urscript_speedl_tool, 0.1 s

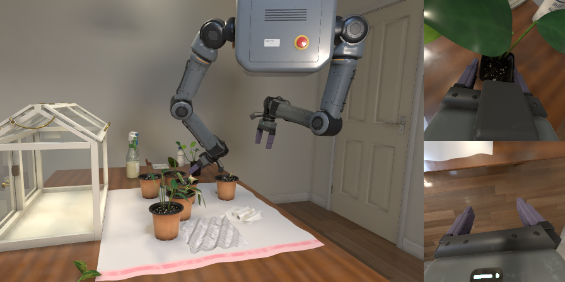R 269 207 1437, -16 99 6, -37 -12 92, 94. L -85 375 1532, -66 64 39, 51 0 86, 68. Base. Camera 405, 0 14 99, 100 -2 0

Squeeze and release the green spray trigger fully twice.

speedl(in_tool([0.000, 0.000, 0.000, 0.00, 0.00, 0.00]), a=5) # right
rq_move(0) # right
speedl(in_tool([0.000, 0.000, 0.000, 0.00, 0.00, 0.00]), a=5) # left
rq_move(70) # left
set_base([0.000, 0.000, 0.00])
